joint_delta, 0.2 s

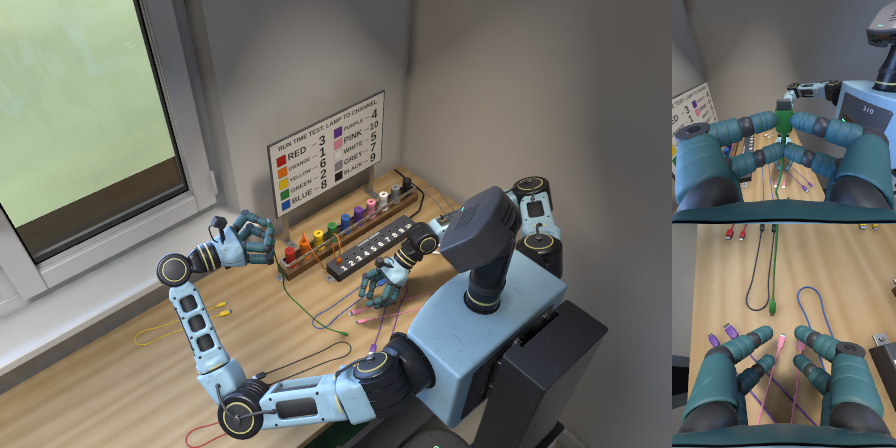R joints 73 58 -96 124 82 -34 73, 391 -31 81, 13 69 -71, 98 -18 0, 21, tips 19 -19 131, 19 19 131, -19 18 131, -19 -19 131. L joints 53 48 -12 88 146 -91 42, 436 208 467, -18 -98 0, -98 18 0, 10, tips 19 13 108, 19 -13 108, -19 -7 109, -19 7 109. Torso joints 676. Base. Camera -286 624 1294, 56 -44 -70, -64 -77 -2

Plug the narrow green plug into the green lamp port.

R493484497492476507519501i500500500m500500500 L498500501502500500499490t500499499i500503498m500505497r500495497 B500500500
